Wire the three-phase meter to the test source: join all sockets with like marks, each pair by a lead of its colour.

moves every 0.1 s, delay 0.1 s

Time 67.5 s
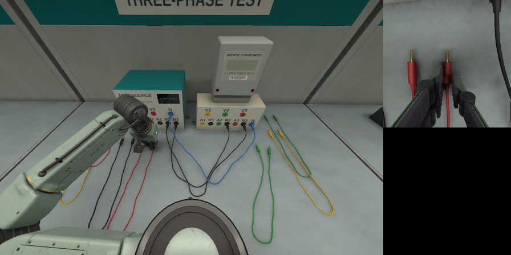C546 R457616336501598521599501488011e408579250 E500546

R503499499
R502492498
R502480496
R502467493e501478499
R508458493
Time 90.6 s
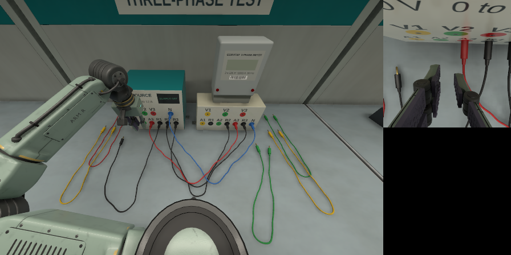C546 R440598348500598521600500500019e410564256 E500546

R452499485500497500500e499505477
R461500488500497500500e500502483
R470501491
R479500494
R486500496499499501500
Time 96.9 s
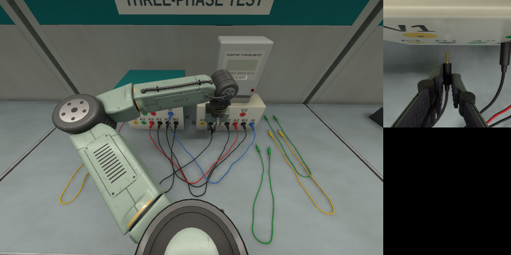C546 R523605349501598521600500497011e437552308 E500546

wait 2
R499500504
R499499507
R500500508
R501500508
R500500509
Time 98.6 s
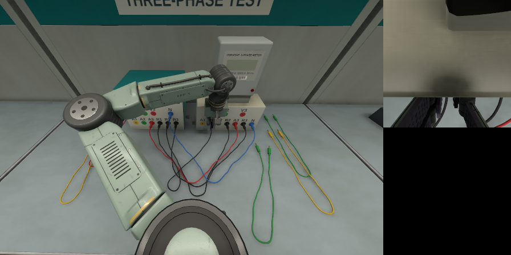C546 R523605356500598519600500497011e439553311 E500546

R500500500
hold
hold
R500499500500500500510
R500499500500500500508
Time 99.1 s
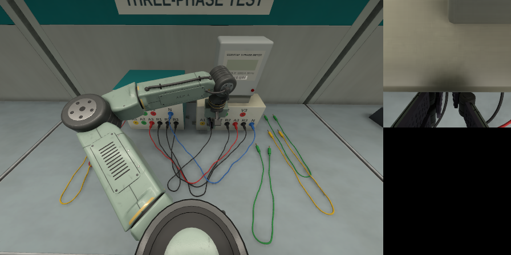C546 R523605356501598520600500497012e439553310 E500546

hold
hold
R500497498e499495497
R500491496
R503485492
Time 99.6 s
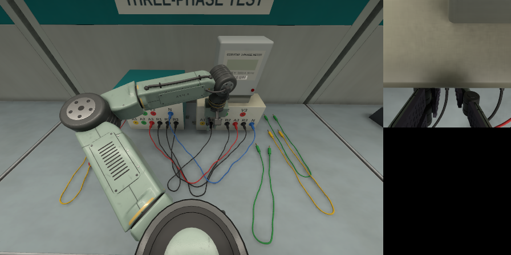C546 R523604355501598520600500497019e439552310 E500546

R510482488
R522485484500501500500
R535492482500502500500e523487515
R544498480500503500500e531486519
R549500479e538498527
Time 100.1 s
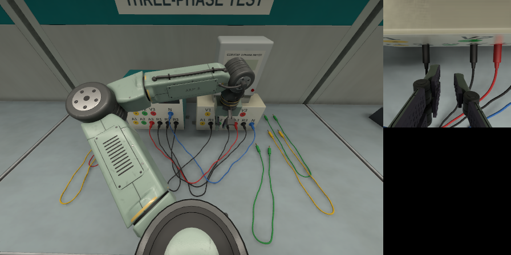C546 R534598348501598521600500496019e444547312 E500546

R551500478500502500500e542506530
R552500477500503500500e545503527
R549500478500503500500e545495520
R546500479e544492515
R540500483500502499500e538493510
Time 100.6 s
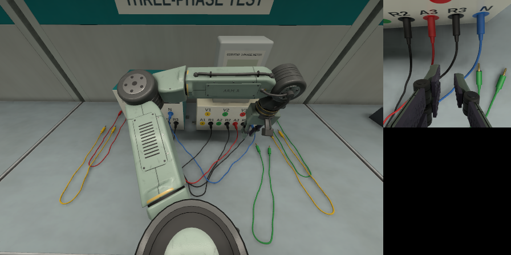C546 R560597336501598521600501491019e467546325 E500546

R534500485
R524499489
R517500492500501500500
R509500496
hold
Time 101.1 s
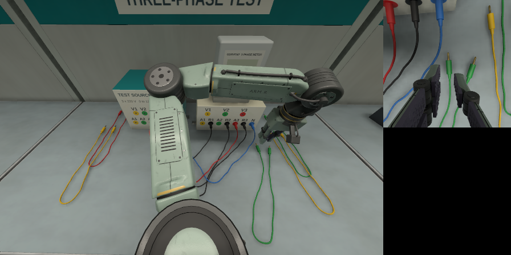C546 R574597329502598521599501489019e483543329 E500546

hold
R500500500
hold
R500503500
R500508500500499500500
R500516500500497500500
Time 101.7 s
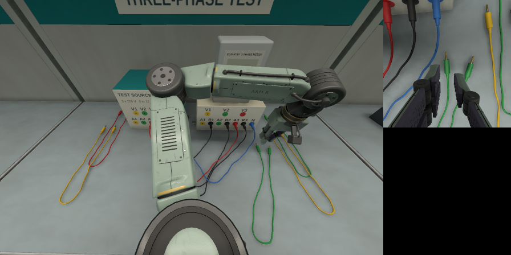C546 R574598329502598521599500489019e484543329 E500546

R500523499500496499500
R500527499500496499500e500507503
R500526500500496500500
R500523500500497500500
R500520500
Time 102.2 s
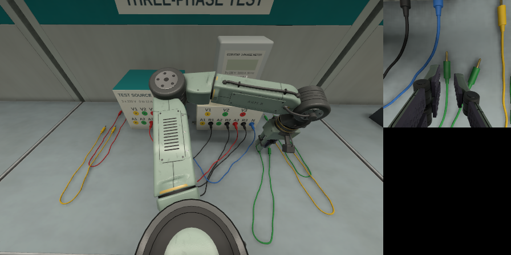C546 R574609329501598521600500495019e484547330 E500546

R499516500
R500512500
R500507500
R500503500
R500503500500500500481
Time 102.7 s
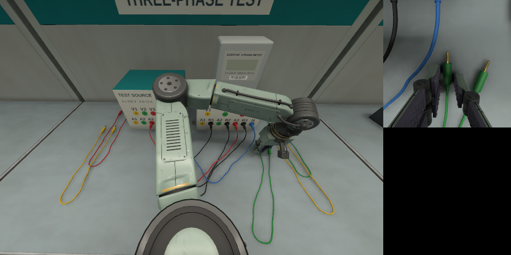C546 R574616329501598521600500496019e485550332 E500546

hold
hold
hold
hold
hold
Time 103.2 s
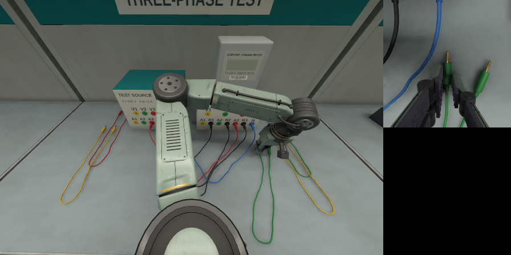C546 R574616329500598521600500496011e485550332 E500546

hold
hold
R502499499
R501492497
R499481496
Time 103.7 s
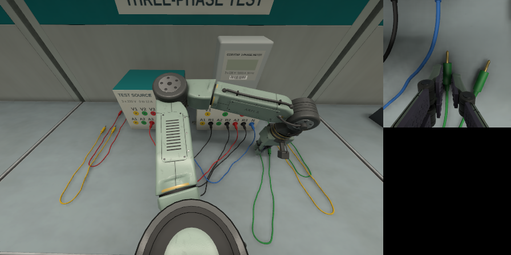C546 R574616329501598521600500496011e485550332 E500546

R495469494e494483493
R486467498
R473473505
R461484513
R452492519
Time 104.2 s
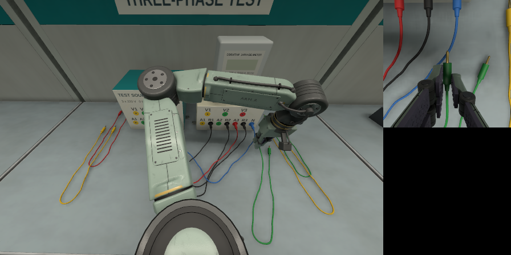C546 R566602329501598521600499496011e478544328 E500546

R449497522e449508482
R448498523e450507478
R453498521
R457499520500499501500
R467504519
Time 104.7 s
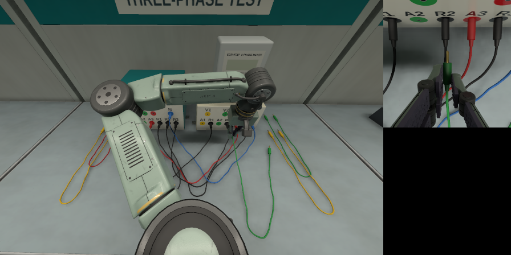C546 R540600340502598521600499496011e452549319 E500546

R479510518
R489512516
R496511512
R499508508500500500500
hold
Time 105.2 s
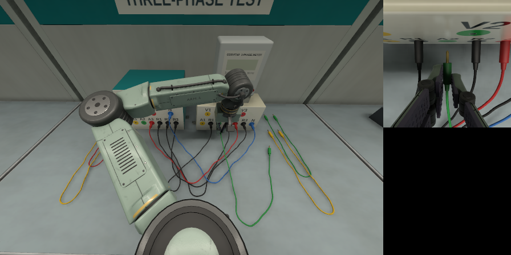C546 R532605348501598521600500497011e444554315 E500546

hold
hold
hold
R501499503
R501498506
R500499507
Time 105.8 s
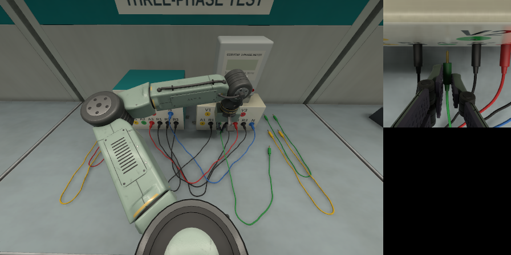C546 R533605349501598521600500497011e445555316 E500546

R500500507
R500500508
R500500510e503497501
R500500511
R501500512
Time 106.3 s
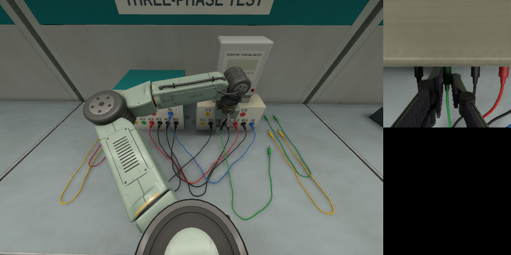C546 R533605353500598520600500497011e446555317 E500546

R501500512
R501500513
hold
R500500508
R500500504
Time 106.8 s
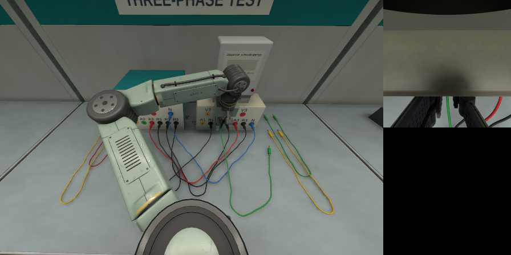C546 R533605356500598518600500497011e447555318 E500546

R500500500
R500500499
hold
hold
R500499500500500500510
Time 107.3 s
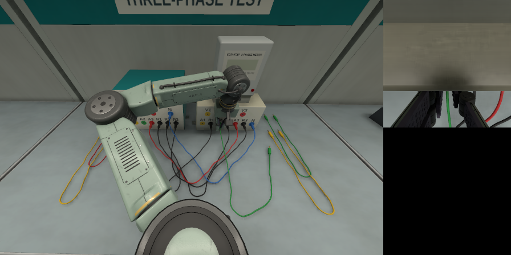C546 R533605355501598520600500497011e446555317 E500546

R500499500500500500508
hold
hold
R500497498
R500491496
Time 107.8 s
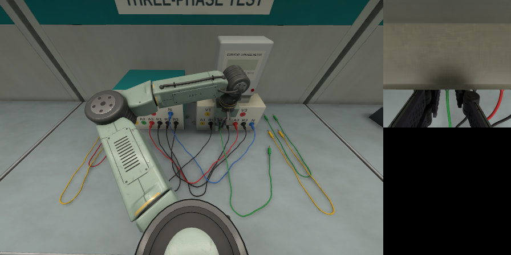C546 R533604355501598520600500497019e446555317 E500546

R504484492
R511482487500502500500
R523485482500504500500e515487506
R536492479500507500500e525487512
R545498477500508500500
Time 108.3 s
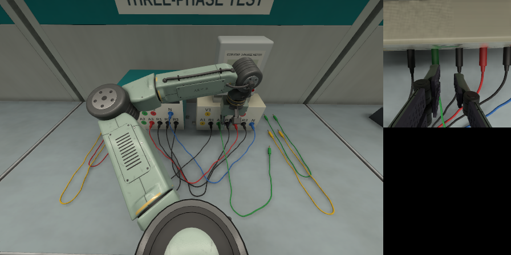C546 R539597349501598521600500493019e449551318 E500546

R550501476500509500500
R551500475500510500500
R551499475500510500500e544493516
R549500476500509499500e544493513
R548500477500509499500e544495511
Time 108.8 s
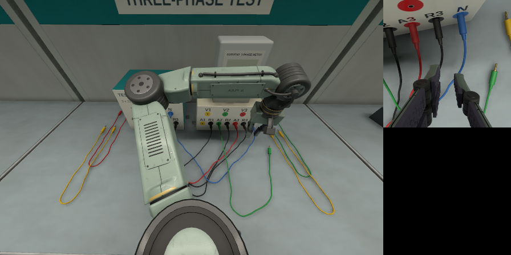C546 R565597336504598520597501477019e470547327 E500546

R541500480500508499500e538497508
R534500483500507500500e533498505
R524500488500504500500e524498503
R517500492500503499500e515500502
R510500495e508500501
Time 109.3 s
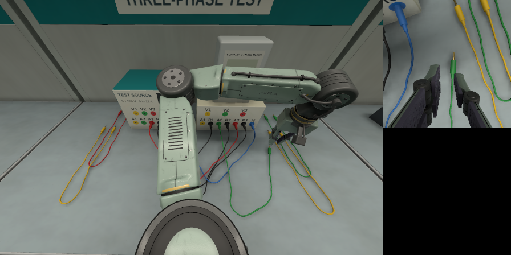C546 R583597327506598520594501466019e489545330 E500546

R504500498
hold
hold
hold
R500506500500501500500
R500512500
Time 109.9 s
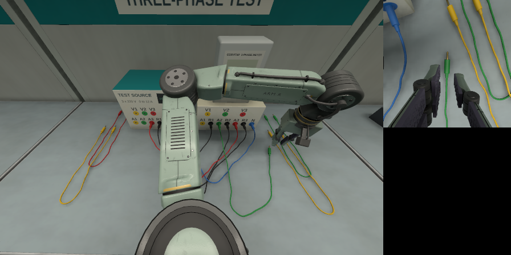C546 R585597326508598520594500465019e492545331 E500546

R499520500500502500500
R499525500
R500527500500502500500
R500526500e500510503
R500522500500501500500e500507502
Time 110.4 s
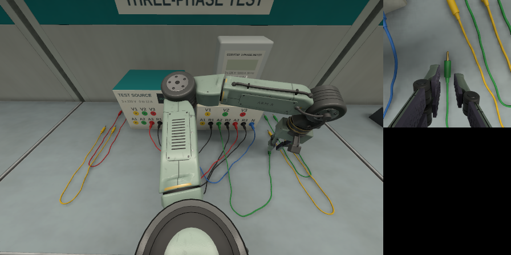C546 R585608326508598519593500462019e491550333 E500546

R500518500e500506502
R500513500
R500510499
hold
R500503500499500500481
